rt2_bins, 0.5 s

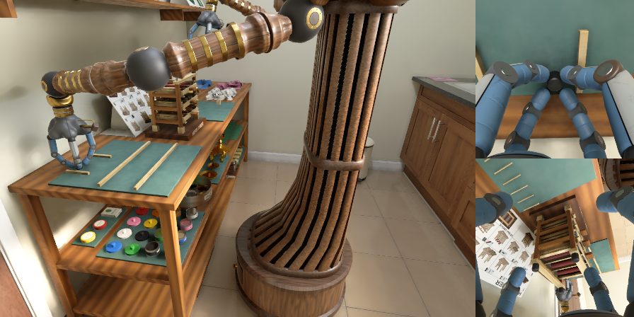R 517 -458 1178, 12 23 -97, -28 94 19, 140, tips 0 -80 179, 79 0 179, 0 79 179, -79 0 179. L 855 296 836, 0 0 -100, -64 77 0, 27, tips 0 24 179, 23 0 179, 0 -23 179, -23 0 179. Base. Camera 165 1143 1302, 10 -89 -44, -99 -11 0

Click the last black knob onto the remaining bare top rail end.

0 128 128 128 128 128 128 72 128 128 128 128 128 128 128 128 128 128 128 128 127 130 123 128 128 128 218 128 128 128 128 128 128 128 128 128 128 128 128 128 128 128
